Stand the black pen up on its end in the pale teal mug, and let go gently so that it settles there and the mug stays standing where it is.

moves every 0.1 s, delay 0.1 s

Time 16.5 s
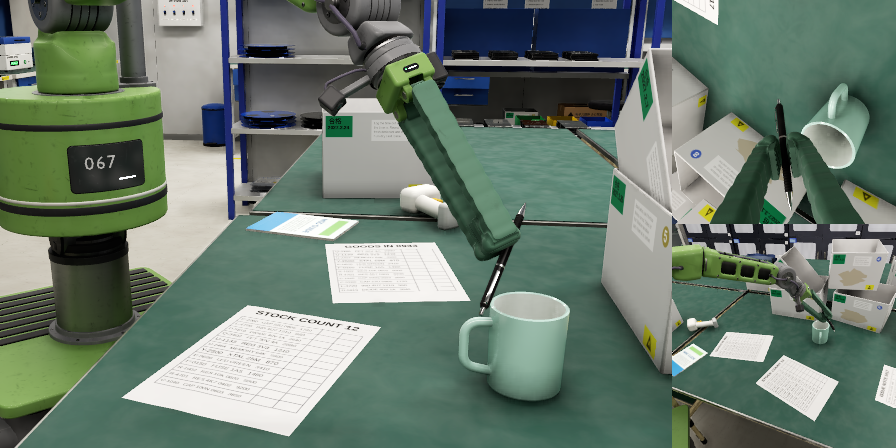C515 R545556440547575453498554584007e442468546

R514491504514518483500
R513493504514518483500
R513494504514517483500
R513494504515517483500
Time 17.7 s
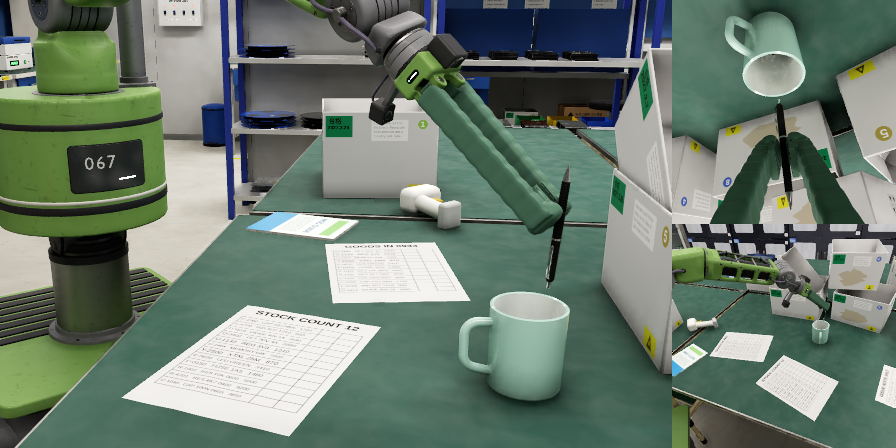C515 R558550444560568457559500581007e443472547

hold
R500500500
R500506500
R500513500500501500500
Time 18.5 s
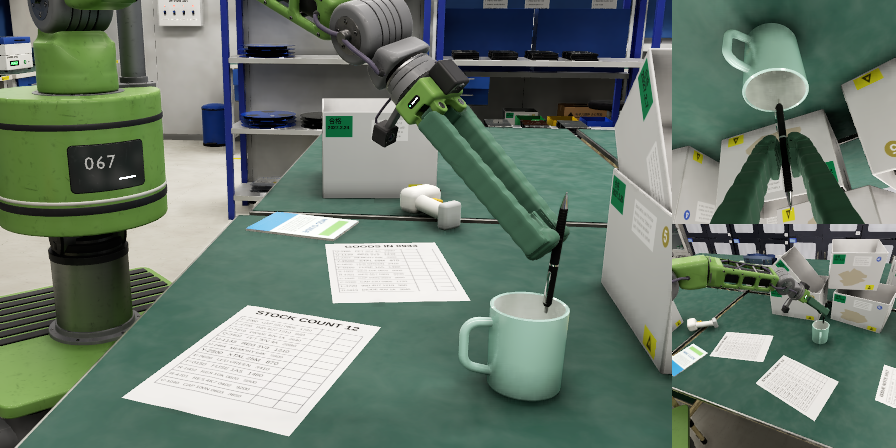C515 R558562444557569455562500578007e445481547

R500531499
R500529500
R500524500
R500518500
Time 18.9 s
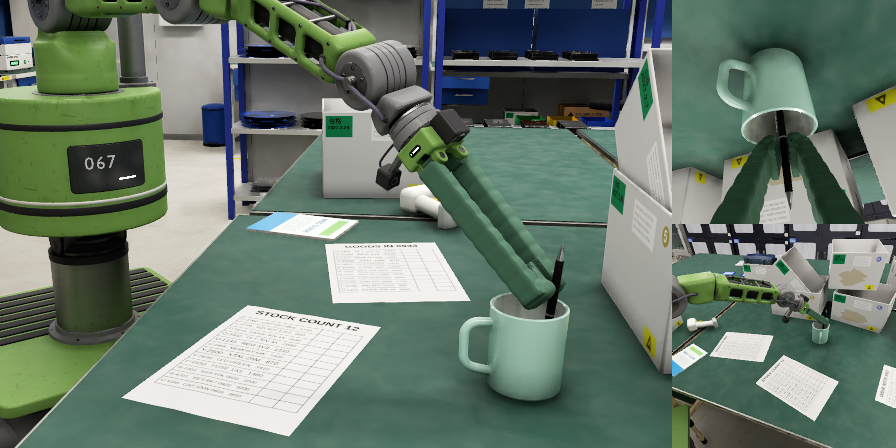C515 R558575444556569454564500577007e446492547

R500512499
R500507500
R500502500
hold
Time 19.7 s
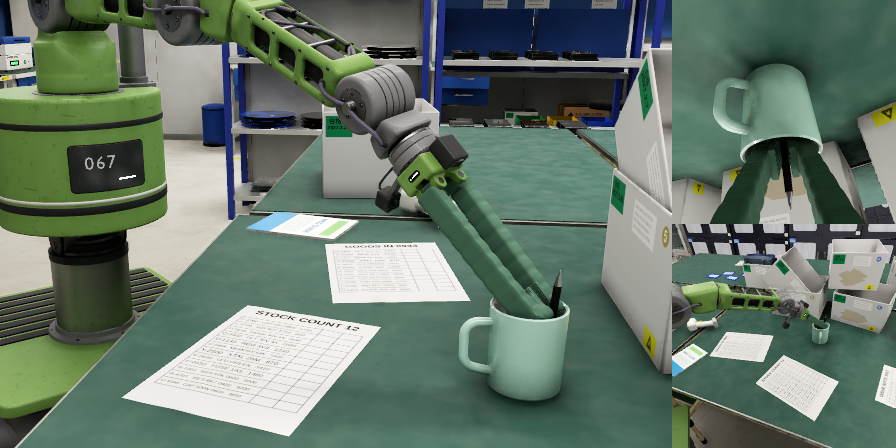C515 R558580444556569454564499577007e446496547

hold
hold
hold
R499499500
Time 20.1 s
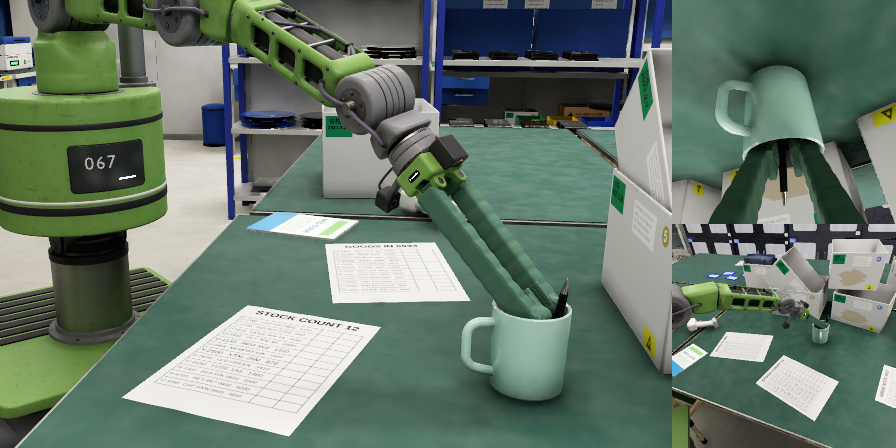C515 R558580444556569454564499577013e446496547

R499495501
R497489503
R493481506
R489473509
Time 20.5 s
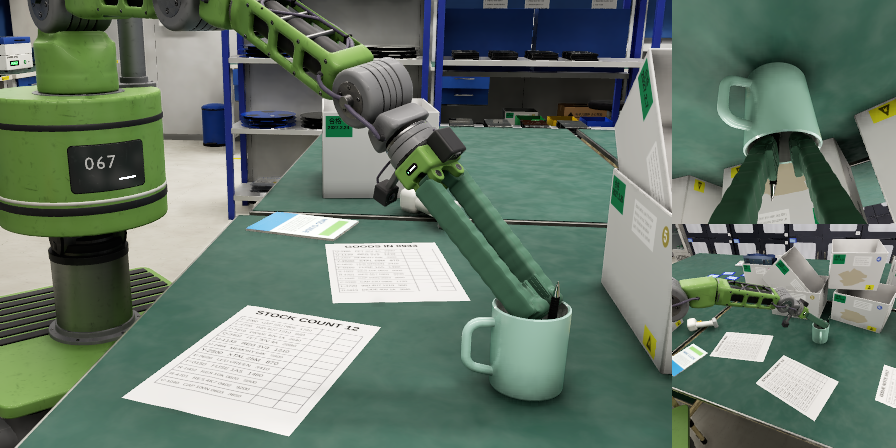C515 R557575445557568454564499577013e446485547

R486467512
R484466514500500501536
R483467514
R486473512
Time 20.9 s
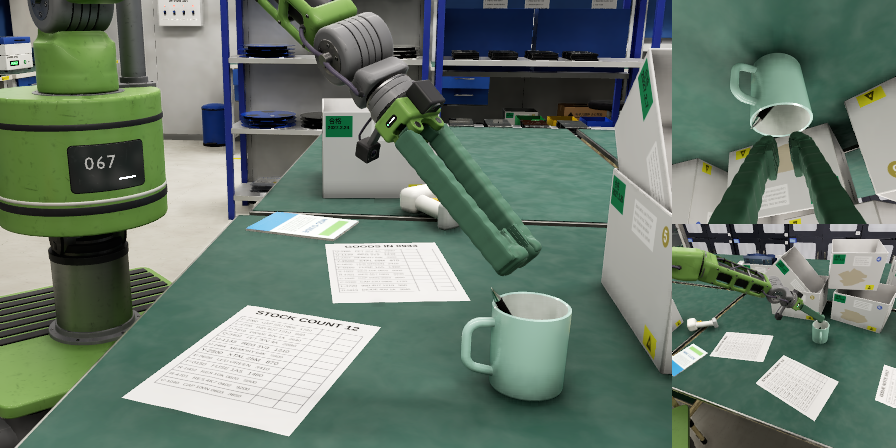C515 R550560450557568453564500577013e442460550

R491482508
R495491504
hold
R499499500
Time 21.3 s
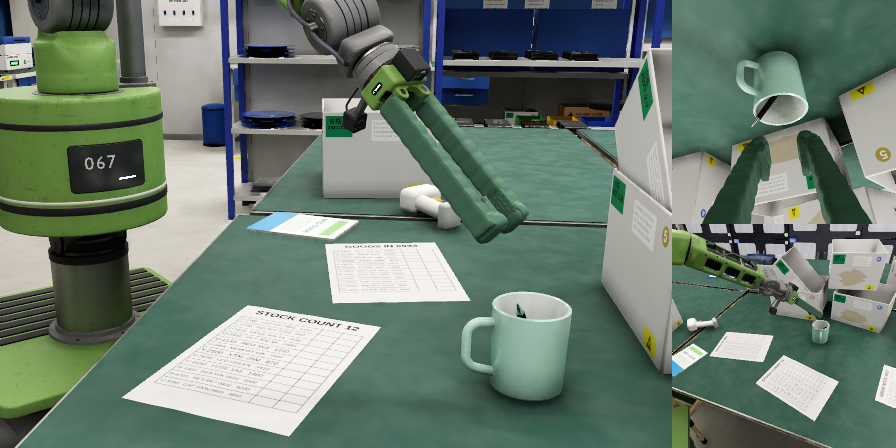C515 R547555453556568453564500577041e440453551

hold
hold
hold
hold
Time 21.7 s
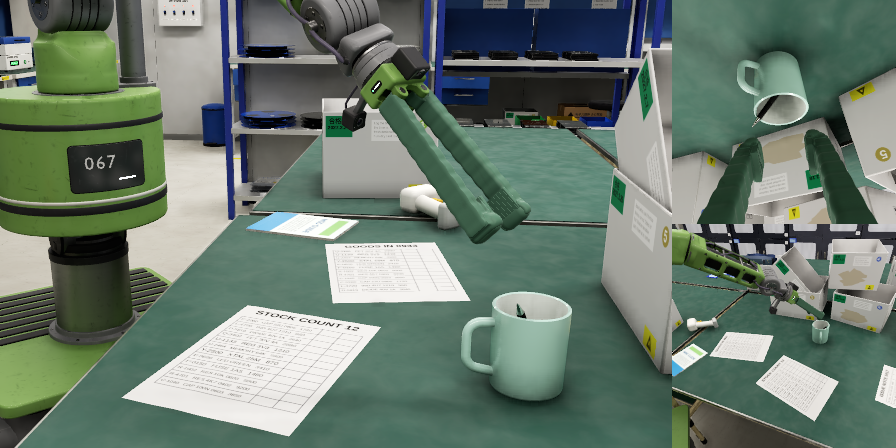C515 R547555453556569454564500577049e440453551

hold
hold
hold
hold
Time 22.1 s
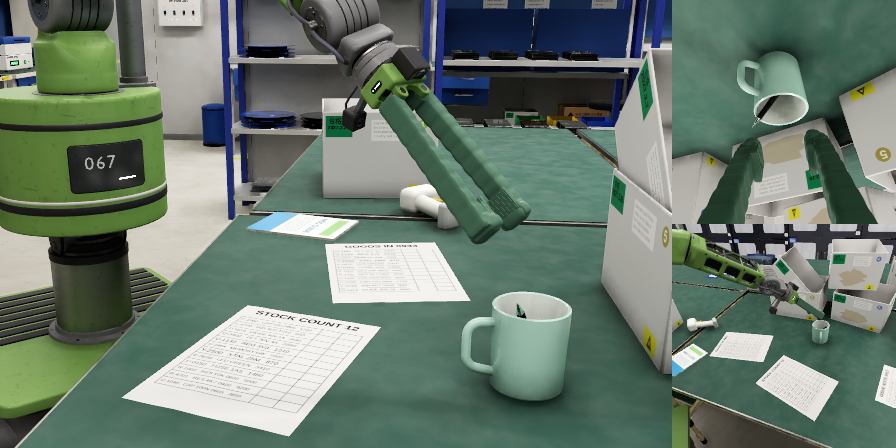C515 R547555453556569454564500577049e440453551

hold
hold
hold
hold
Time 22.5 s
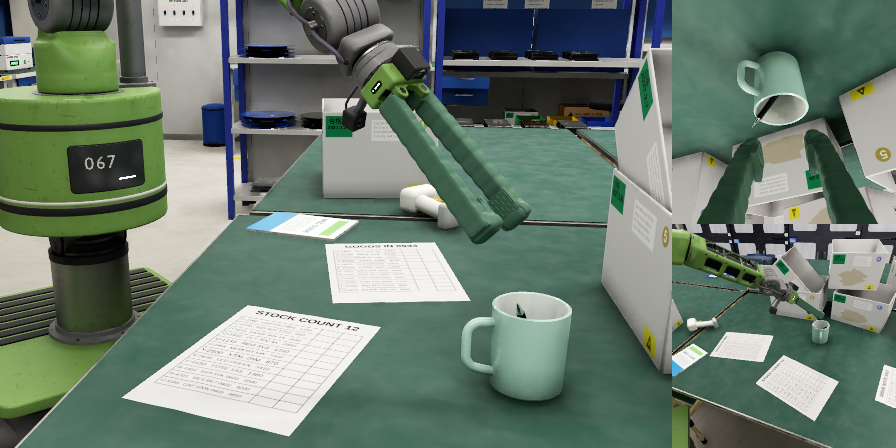C515 R547555453556569454564500577049e440453551

done
